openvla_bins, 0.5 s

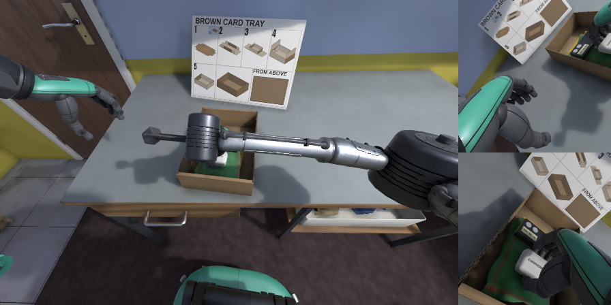R -40 13 477, 1 61 79, 12 -79 60, 40, tips 15 20 124, 21 75 125, 4 75 125, -12 74 121, -27 72 109. L -304 -69 405, 3 62 79, -50 69 -52, 67, tips 15 -6 125, 21 -88 126, 4 -88 125, -13 -88 121, -27 -90 109. Base. Head 8 40. Camera 1221, -3 -62 -79

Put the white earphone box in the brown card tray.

128 135 138 128 128 128 68 128 128 128 128 128 128 128 128 128 128 128 128 128 128 128 128 128 128 128 128 128 179 128 128 128 128 128 128 128 128 128 128 128 128 128 128 128 128 128 128 128 128
